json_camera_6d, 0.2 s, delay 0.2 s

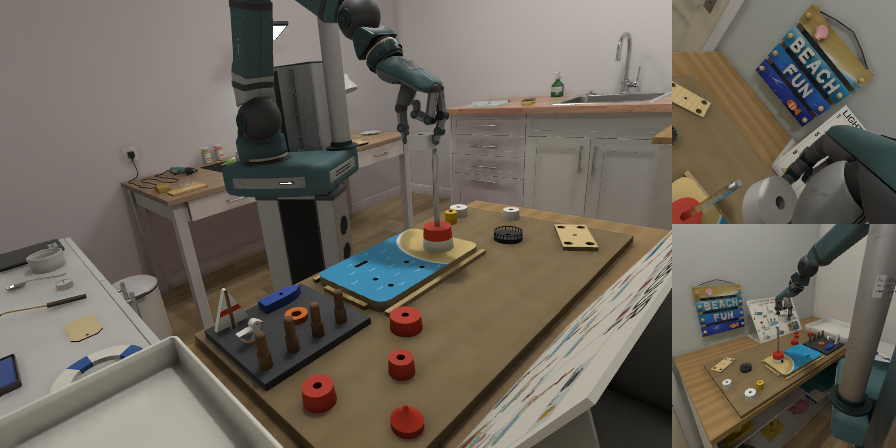R 149 -154 720, 7 96 29, 73 14 -67, 27, tips 15 18 124, 15 75 125, 6 44 63. Base. Camera 1239, -12 -93 -34
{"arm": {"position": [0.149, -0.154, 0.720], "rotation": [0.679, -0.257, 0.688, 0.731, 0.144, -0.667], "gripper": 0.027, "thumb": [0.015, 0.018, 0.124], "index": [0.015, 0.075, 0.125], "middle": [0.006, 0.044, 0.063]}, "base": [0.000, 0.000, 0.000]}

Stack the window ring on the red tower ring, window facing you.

{"arm": {"position": [0.175, -0.164, 0.741], "rotation": [0.632, -0.269, 0.726, 0.771, 0.131, -0.623], "gripper": 0.012, "thumb": [0.016, 0.031, 0.122], "index": [0.016, 0.062, 0.123], "middle": [0.006, 0.044, 0.063]}, "base": [0.000, 0.000, 0.000]}
